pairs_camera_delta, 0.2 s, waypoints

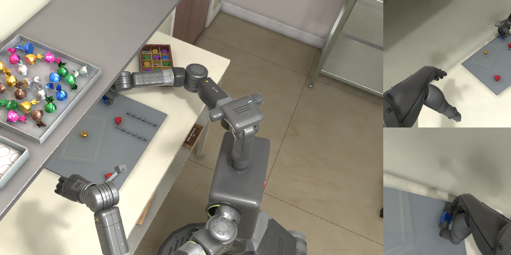R -378 -122 1928, -14 62 77, -67 -64 39, 10, tips 18 29 106, 18 64 108, 7 43 68, -10 41 60, -22 40 55. L -342 205 1364, -15 46 87, 81 57 -16, 96, tips 15 12 123, 21 -106 124, 4 -106 125, -13 -107 122, -28 -104 102. Base. Camera 1495, 13 -62 -77

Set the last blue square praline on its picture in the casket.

R: position x=+5 y=-22 z=-22 grip=-3 thumb thumb_x=-1 thumb_y=+2 thumb_z=-2 index index_x=+1 index_y=-3 index_z=-1 middle middle_x=+0 middle_y=+0 middle_z=+0 ring ring_x=+0 ring_y=+0 ring_z=-1 little little_x=+0 little_y=+0 little_z=+0 | L: position x=+0 y=+0 z=+0 rotation rx=+0.1 ry=+0.0 rz=+0.0 | base forward=+0 left=+0 turn_left=+0.0
